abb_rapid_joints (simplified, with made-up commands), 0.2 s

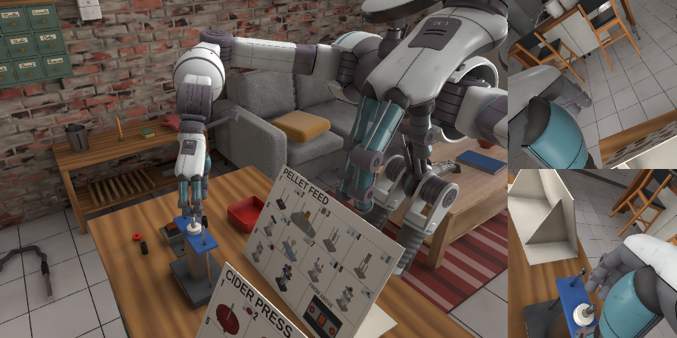R joints 124 34 -98 98 -92 51 -163, 755 36 258, -1 0 -100, 64 77 -1, 49, tips 22 23 153, 34 93 155, 9 93 154. L joints 122 67 -53 92 73 -103 28, 679 524 576, 0 0 -100, -98 -19 0, 119, tips 21 14 152, 30 -130 154, 6 -130 154. Torso joints 477. Base. Camera 989 773 793, -40 -76 -51, -87 48 -3
T_ROB_R: MoveAbsJ [123.7,33.6,-98.2,98.3,-91.5,51.1,-162.9], v10, fine, tool0;
T_ROB_R: g_MoveTo 49.3;
T_ROB_R: Set_thumb [21.5,23.1,153.1];
T_ROB_R: Set_index [33.7,93.0,154.6];
T_ROB_R: Set_middle [9.3,92.5,154.2];
T_ROB_L: MoveAbsJ [122.0,66.9,-53.3,91.7,73.2,-103.1,28.0], v10, fine, tool0;
T_ROB_L: g_MoveTo 119.0;
T_ROB_L: Set_thumb [21.5,13.7,151.9];
T_ROB_L: Set_index [29.9,-129.6,153.6];
T_ROB_L: Set_middle [5.8,-130.1,154.5];
Set_torso [477.3];
Set_base [0.0,0.0,0.0];

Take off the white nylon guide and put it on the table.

T_ROB_R: MoveAbsJ [122.5,32.1,-97.3,94.7,-89.8,50.7,-167.2], v150, fine, tool0;
T_ROB_R: g_MoveTo 49.2;
T_ROB_R: Set_thumb [21.3,22.8,153.1];
T_ROB_R: Set_middle [9.2,91.9,154.2];
T_ROB_L: MoveAbsJ [122.1,67.0,-53.3,91.8,73.2,-103.2,28.2], v10, fine, tool0;
